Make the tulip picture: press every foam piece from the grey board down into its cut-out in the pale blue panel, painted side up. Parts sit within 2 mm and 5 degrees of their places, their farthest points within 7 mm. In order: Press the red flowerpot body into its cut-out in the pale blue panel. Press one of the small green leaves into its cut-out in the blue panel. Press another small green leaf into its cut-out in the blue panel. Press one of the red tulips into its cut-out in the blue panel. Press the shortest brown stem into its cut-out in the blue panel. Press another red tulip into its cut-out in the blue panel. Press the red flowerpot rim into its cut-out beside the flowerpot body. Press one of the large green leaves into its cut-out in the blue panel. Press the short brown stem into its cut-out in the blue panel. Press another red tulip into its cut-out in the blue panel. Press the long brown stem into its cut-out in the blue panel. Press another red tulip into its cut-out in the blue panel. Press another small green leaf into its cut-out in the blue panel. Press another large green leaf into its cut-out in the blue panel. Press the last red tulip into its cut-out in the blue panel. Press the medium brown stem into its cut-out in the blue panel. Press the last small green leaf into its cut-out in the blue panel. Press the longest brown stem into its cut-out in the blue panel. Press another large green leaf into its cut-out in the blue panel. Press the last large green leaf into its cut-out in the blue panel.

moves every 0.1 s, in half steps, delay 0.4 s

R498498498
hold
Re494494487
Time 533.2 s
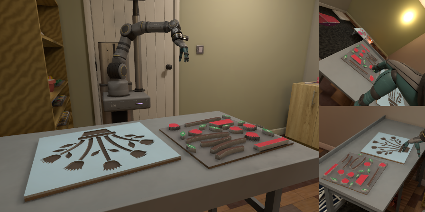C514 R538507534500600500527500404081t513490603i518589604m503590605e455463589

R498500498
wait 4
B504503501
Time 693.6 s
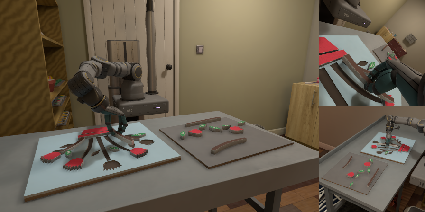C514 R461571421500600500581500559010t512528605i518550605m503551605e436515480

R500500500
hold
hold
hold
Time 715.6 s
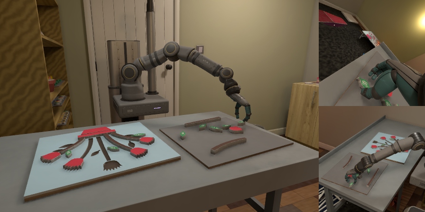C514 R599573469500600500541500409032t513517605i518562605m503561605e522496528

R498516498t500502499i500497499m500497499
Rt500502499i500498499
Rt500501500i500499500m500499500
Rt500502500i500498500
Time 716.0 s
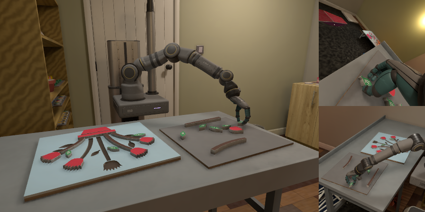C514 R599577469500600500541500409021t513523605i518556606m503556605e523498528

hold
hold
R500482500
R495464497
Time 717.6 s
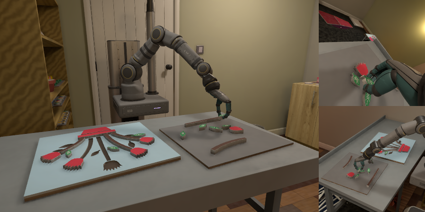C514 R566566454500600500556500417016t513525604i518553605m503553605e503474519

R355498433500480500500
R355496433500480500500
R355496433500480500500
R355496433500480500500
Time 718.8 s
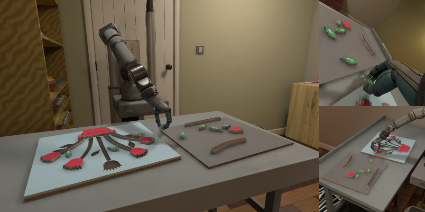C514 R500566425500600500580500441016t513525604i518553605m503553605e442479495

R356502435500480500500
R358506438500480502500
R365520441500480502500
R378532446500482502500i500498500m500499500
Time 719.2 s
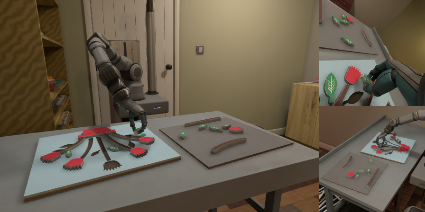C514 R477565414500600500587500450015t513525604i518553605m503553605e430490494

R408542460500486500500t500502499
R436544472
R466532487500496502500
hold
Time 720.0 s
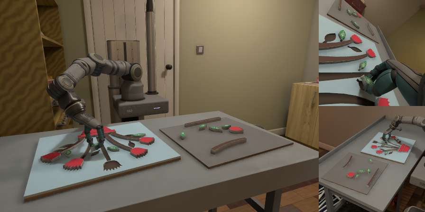C514 R448573402500600500593500464015t513526604i518552605m503553606e428511485

hold
R502502500
R502508500500498500500
R502512500
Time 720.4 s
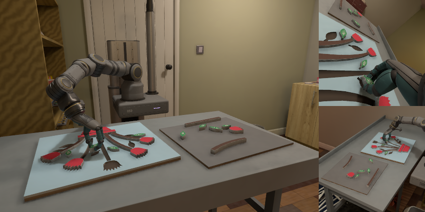C514 R448573402500600500593500464014t513526604i518552605m503553605e428511485

R502516500
R500514500
R500514500
hold
hold
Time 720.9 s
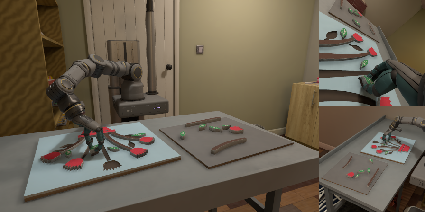C514 R448575402500600500593500464014t513526604i518552605m503553605e428512484

hold
hold
hold
hold
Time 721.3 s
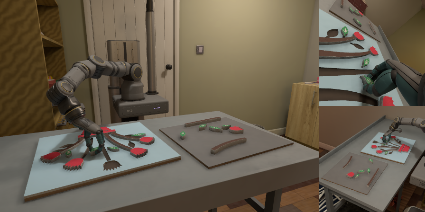C514 R448577402500600500594500465014t513526604i518552605m503553605e428513484

hold
R502502500
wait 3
R502500498t500501500
R504500499i500499500
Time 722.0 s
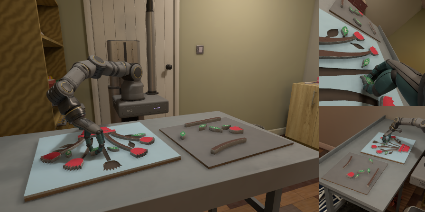C514 R448577402500600500594500465014t513526604i518552605m503553605e428513484

R504498499t500499500i500501500m500501500
R502496498t500499500i500502500m500502500
R502490498t500498500i500503500m500503500
R500484500t500498500i500503500m500503500
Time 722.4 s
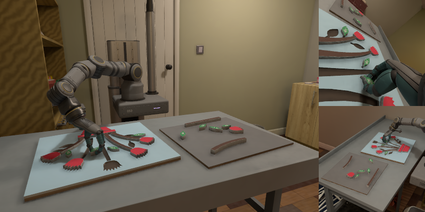C514 R448577402500600500594500465014t513526604i518552605m503553605e429513484

R500478500t500498500
R496474501i500502500m500502500
R489478504i500502500
R482484508
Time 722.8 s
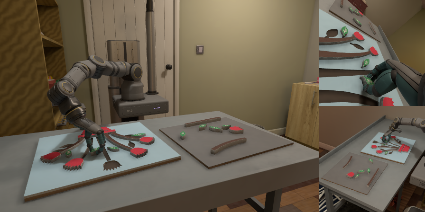C514 R449576402500600500593500465018t512524604i518554605m503555605e429512484

R478494510
R480500510t500499500
R486508507
R493514505
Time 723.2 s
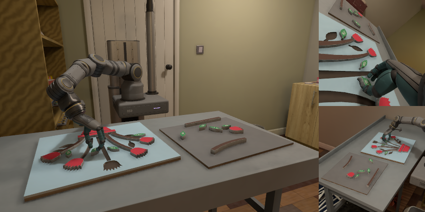C514 R448573402499600500594500465022t512522604i518557605m503557605e428510485

R496520501
R498522500
R498522500
R498524502
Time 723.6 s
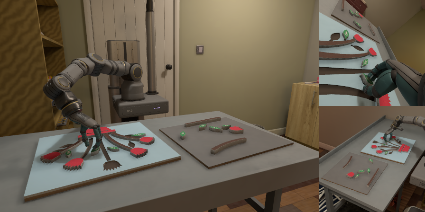C514 R445573403500600500594500465023t512522604i518557605m503557605e427510486

R500522502
R501518504
R502506502i499502501
R502494502
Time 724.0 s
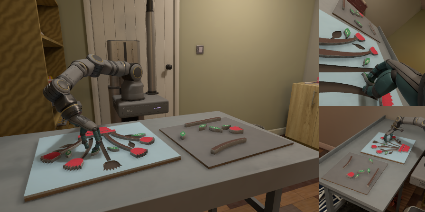C514 R445575403500600499593500464022t512522604i518556605m503557605e427512486

R502480500i500503501
R502468500
R502462500
R500464500i500499500
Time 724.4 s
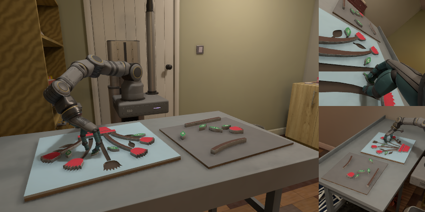C514 R445576404500600499593499464022t512522604i517555605m503557605e426512486

R500474500
hold
hold
hold
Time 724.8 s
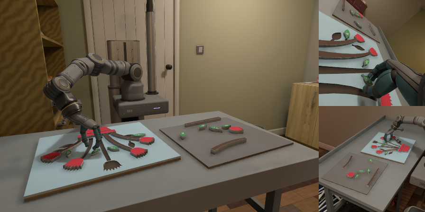C514 R445572404500600500593500465023t512522604i518558606m503557605e426509487

hold
R515498505t501497501i500503500m500503500e493496505
R532498513500498500500t501492501i500508500m500507500
R564496526500494500500t500493500m500507500
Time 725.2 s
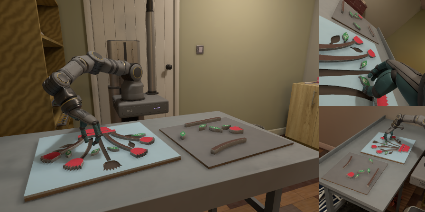C514 R445570404500600500593500465023t512522604i517557606m503557605e426508487

R593496536500492500500
R617494547500490500500
R632494552500490498500t500499500
R639494558500490498500
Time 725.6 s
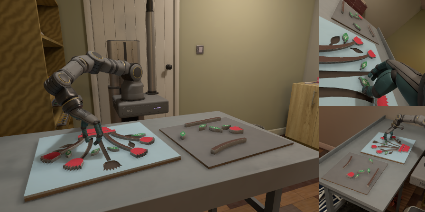C514 R448569405500600500594500465032t513517605i517562606m503562605e425506488

R643494558500490498500
R645494559500490500500
R645494559502488500500e536468493
R643494558502488500500
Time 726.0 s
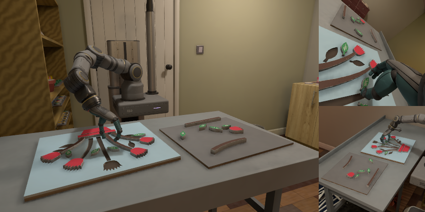C514 R465569412500600500595500470038t512514604i518565606m503565605e426498491

R644494556500488498500
R644496556500490498500
R644500556500490498500
R636512555500490500500
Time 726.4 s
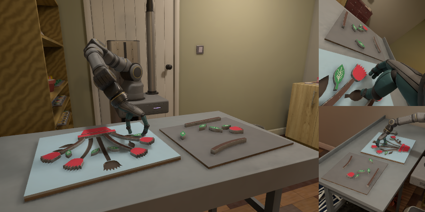C514 R488568421499600500597501475039t512514605i518565606m503565605e432492490

R624524550500490500500
R596530538500492500500
R568530528500494498500
R539522516
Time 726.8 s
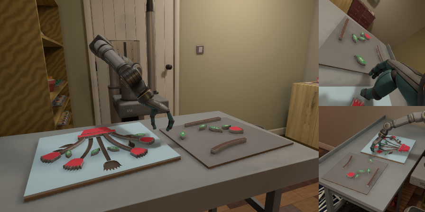C514 R510568429500600500598500481039t512514605i518565606m503565605e441489487

hold
hold
hold
hold
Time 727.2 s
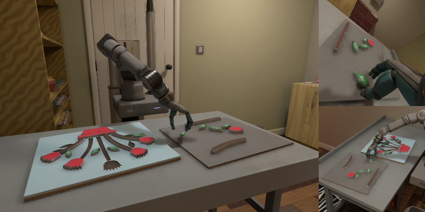C514 R525572435500600501599500485039t512514605i518565606m503565605e448490484

hold
hold
hold
hold
R498498498
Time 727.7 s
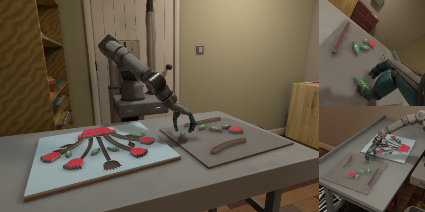C514 R527573436500600500599500485039t512514605i518565606m503565605e449491484

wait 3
R498506502t500503500i500496500m500497500
R498516502500500502500t500509500i500491500m500491500
R498524502t500503500i500498500m500499500
R500526500t500504499i500498499m500499499
R498522500t500503500i500495500m500496500
R498516500t500504500m500495500
R498510500t500504500i500495500m500495500
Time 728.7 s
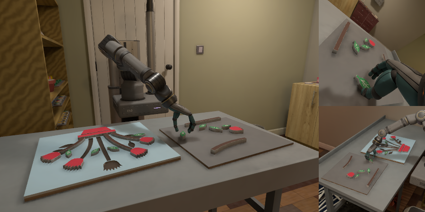C514 R526574436500600500599500485029t513518605i518559606m503560606e449491483

Rt500501500m500499500
Rt500503499i500497499m500499499
hold
Rm500499500
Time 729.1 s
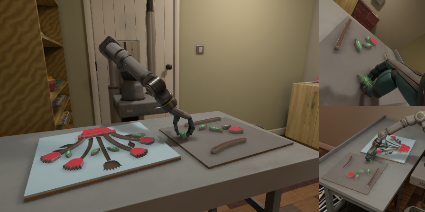C514 R526578436499600500599501485022t513522605i517555606m503557605e449493482

hold
hold
R500484500
R496468497
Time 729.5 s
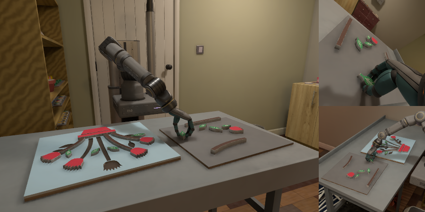C514 R526578436499600500599501485019t513523604i518554605m503555605e449493482

R477444491498494500500
R453430482498486500500
R417436468500476500500
R386454458500470500500
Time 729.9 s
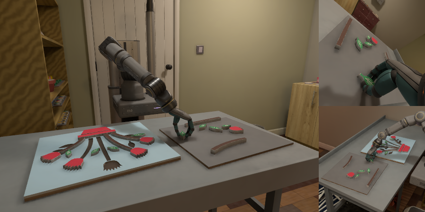C514 R526577436499600500599501485019t513523604i518554605m503555605e449492483

R367474450500468498500
R358488448500466498500
R356496448500466498500
R356504448500466500500
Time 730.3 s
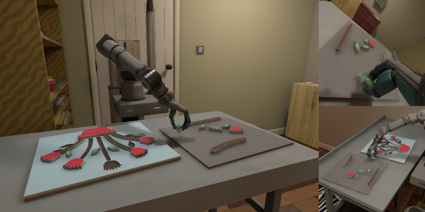C514 R519568433499600499600501493019t513523604i518554605m503555605e442491485

R363518451500468500500
R378532456502470500500
R410542469502476502500
R445544480
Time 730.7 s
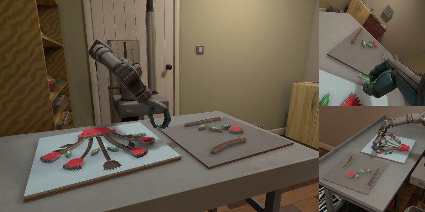C514 R497565425501600499599499511019t513523604i518554605m503555605e435498485

R473532490500492502500
hold
hold
hold
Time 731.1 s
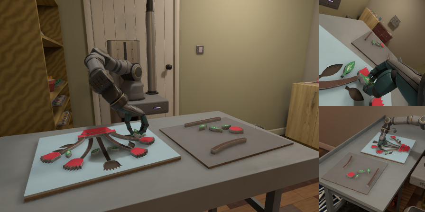C514 R479570418501600500596499527019t513523604i518554605m503555605e435507482

hold
hold
hold
R500504500500502500500
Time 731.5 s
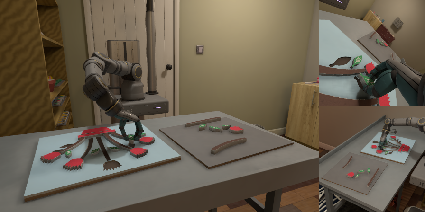C514 R477573418500600500596500529019t513523604i518554605m503555605e435509481

R500508500
R500514500
R500516500500502500500
R500516500
R500514500
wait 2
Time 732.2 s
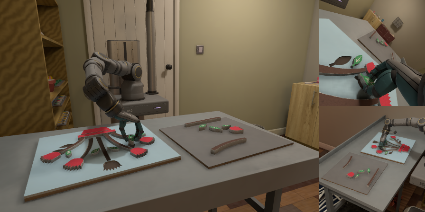C514 R477575418500600500596500528019t513523604i518554605m503555605e435509481

hold
hold
hold
Rt500501500i500499500
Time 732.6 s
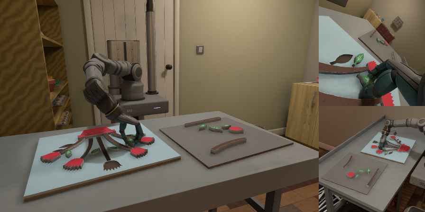C514 R477577418500600500596500527019t513523604i518554605m503555605e435510481

Rt500499500i500499500
R502500500i500501500m500501500
Rt500498500i500502500m500502500
Rt500498500i500503500m500503500
